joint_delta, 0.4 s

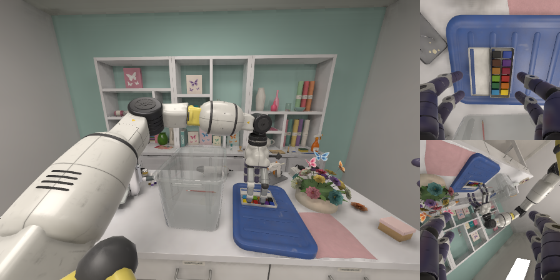R joints 109 53 -87 94 -20 57 56, 688 -132 356, -2 96 -28, -93 9 37, 202, tips 29 -117 235, 29 117 235, -29 117 235, -29 -117 235. L joints -53 146 58 86 -60 83 -105, 762 325 77, 1 0 -100, -84 -55 -1, 143, tips 29 84 235, 29 -85 234, -29 -85 234, -29 85 234. Torso joints 484. Camera 143 63 498, 72 65 -25, 67 -74 0

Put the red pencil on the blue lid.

R500500500501500500500500t500500500i500500500m500500500r500500500 L519491515516500509514474t500489500i500516500m500517500r500484500
